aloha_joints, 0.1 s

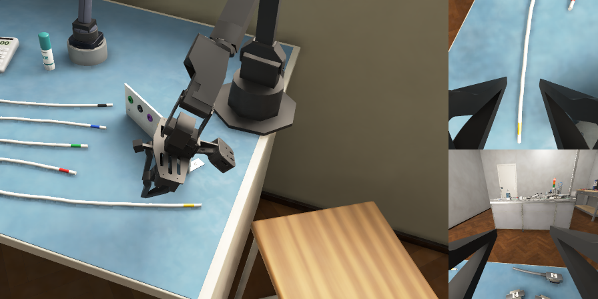R joints -7 -55 156 -53 -12 -130, 346 -472 1017, 100 4 -7, 4 -100 3, 66. L joints 10 10 114 26 48 102, 438 332 801, 13 -36 -93, -95 -31 -1, 41. Camera 943 528 1407, -73 -10 -68, -23 97 10
[0.183, 0.166, 1.991, 0.459, 0.836, 1.780, 0.61, -0.122, -0.956, 2.726, -0.924, -0.205, -2.271, 1.00]

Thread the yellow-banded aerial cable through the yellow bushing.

[0.176, 0.184, 2.014, 0.482, 0.801, 1.722, 0.35, -0.122, -0.956, 2.726, -0.924, -0.205, -2.271, 1.00]
